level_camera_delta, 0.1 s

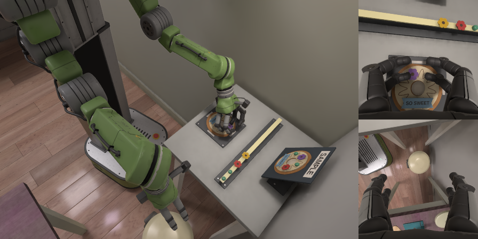R -10 641 149, 11 99 -1, 59 -7 -80, 126, tips 18 -74 147, 18 74 147, -18 74 147, -18 -74 147. L 248 747 444, 31 83 -46, -71 -12 -70, 28, tips 18 22 131, 18 -22 131, -18 -23 130, -18 22 131. Base. Camera 775, 4 84 54, 100 -5 0

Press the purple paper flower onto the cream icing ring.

R500500500 L500508500500500500500t500500500i500500500m500500500r500500500 B500500500
